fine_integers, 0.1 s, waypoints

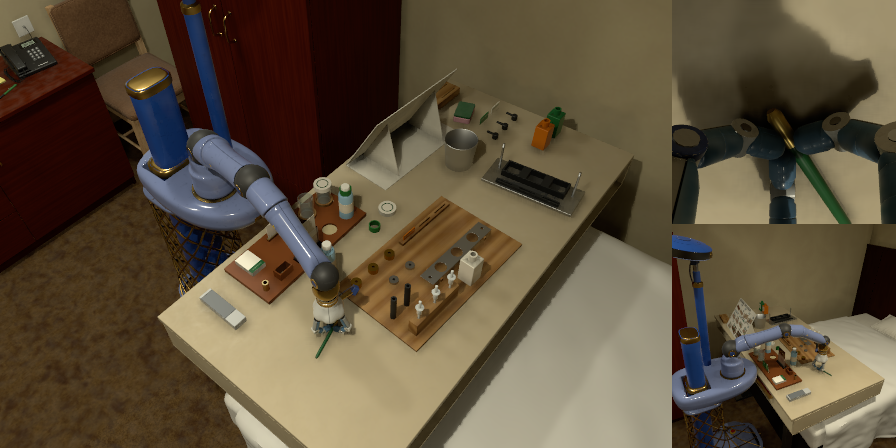R 675 -126 868, 0 1 -100, 72 -70 -1, 5, tips 0 -8 132, 14 8 132, -7 3 132. Base. Camera 1343 -759 2332, -47 48 -74, 75 66 -5
67491,-12592,86815,-28812,-12183,-31,482,0,-802,13232,1409,779,13205,-661,265,13205,0,0,0

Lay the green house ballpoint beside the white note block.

67491,-12592,87215,-28846,-12140,46,0,0,-302,12931,609,378,12805,39,-36,12705,-20,51,9
